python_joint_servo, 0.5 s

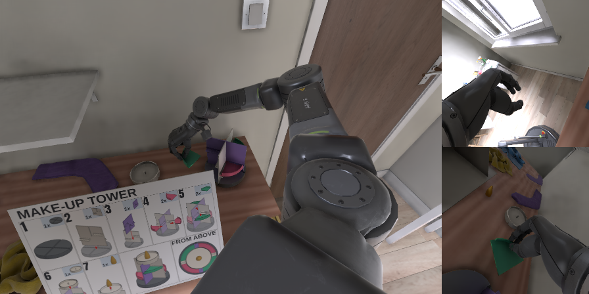R joints 80 67 -108 80 128 -37 -62, 478 -386 97, 1 0 -100, 64 77 1, 0, tips 15 40 124, 23 52 125, 6 52 126, -10 42 57, -22 42 51. L joints 133 31 -137 68 101 -115 120, 480 392 453, -13 2 -99, 30 -95 -5, 21, tips 15 -29 125, 24 -65 125, 6 -65 125, -10 -40 66, -21 -39 59. Torso joints 361. Base. Head -52 45. Camera 45 -65 675, 43 -56 -71, -79 -61 0
right.servo_j([1.403, 1.173, -1.884, 1.397, 2.232, -0.644, -1.089])
right.gripper.move(0.000)
right.move_thumb(0.015, 0.040, 0.124)
right.move_index(0.023, 0.052, 0.125)
right.move_middle(0.006, 0.052, 0.126)
right.move_ring(-0.010, 0.042, 0.057)
right.move_little(-0.022, 0.042, 0.051)
left.servo_j([2.329, 0.538, -2.395, 1.193, 1.771, -2.008, 2.102])
left.gripper.move(0.021)
left.move_thumb(0.015, -0.029, 0.125)
left.move_index(0.024, -0.065, 0.125)
left.move_middle(0.006, -0.065, 0.125)
left.move_ring(-0.010, -0.040, 0.066)
left.move_little(-0.021, -0.039, 0.059)
torso.move(0.361)
base.move(0.000, 0.000, 0.000)
head.move(-0.910, 0.790)

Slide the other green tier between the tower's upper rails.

right.servo_j([1.442, 1.381, -1.829, 1.617, 2.197, -0.830, -1.216])
right.move_thumb(0.016, 0.055, 0.118)
right.move_index(0.022, 0.046, 0.123)
right.move_middle(0.005, 0.044, 0.122)
right.move_ring(-0.010, 0.043, 0.056)
left.servo_j([2.326, 0.536, -2.395, 1.188, 1.770, -2.007, 2.100])
left.gripper.move(0.022)
left.move_thumb(0.015, -0.028, 0.124)
left.move_index(0.024, -0.066, 0.125)
left.move_middle(0.006, -0.066, 0.126)
